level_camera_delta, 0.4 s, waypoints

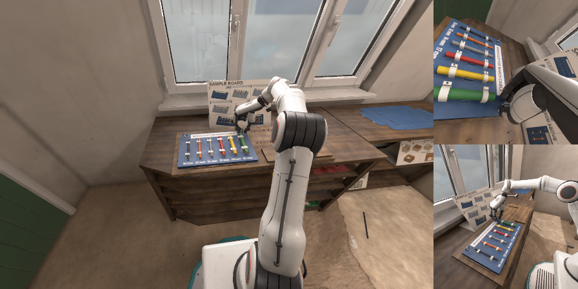R 152 513 699, 0 100 -1, -94 1 35, 18, tips 21 46 176, 30 85 178, 6 86 178, -14 57 94, -30 56 85. Base. Head -7 42. Camera 578, 0 67 74, 100 0 0

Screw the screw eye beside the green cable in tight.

R500500500500500500482t502514499i501500500m500488496r500500500l501500500 B500500500 E500500
